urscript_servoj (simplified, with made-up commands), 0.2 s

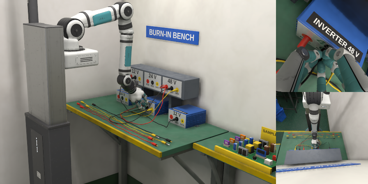R joints -2 69 114 -1 -44 108, 579 17 59, 65 2 -76, -20 -96 -20, 10, tips 0 -11 145, 10 -3 145, 5 9 145, -12 13 148, -17 -4 148. Torso joints 902. Base. Camera -894 -1759 752, 60 76 -25, 78 -62 1
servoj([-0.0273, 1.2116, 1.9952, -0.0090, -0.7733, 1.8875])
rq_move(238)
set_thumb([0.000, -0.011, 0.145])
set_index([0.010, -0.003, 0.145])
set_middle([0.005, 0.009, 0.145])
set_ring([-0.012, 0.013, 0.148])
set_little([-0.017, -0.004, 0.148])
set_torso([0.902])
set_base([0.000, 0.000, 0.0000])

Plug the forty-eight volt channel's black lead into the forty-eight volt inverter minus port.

servoj([-0.0296, 1.2210, 1.9821, -0.0057, -0.7934, 1.8859])
rq_move(255)
set_thumb([0.000, -0.012, 0.145])
set_index([0.011, -0.003, 0.145])
set_middle([0.007, 0.009, 0.145])
set_ring([-0.007, 0.009, 0.145])
set_little([-0.010, -0.003, 0.145])
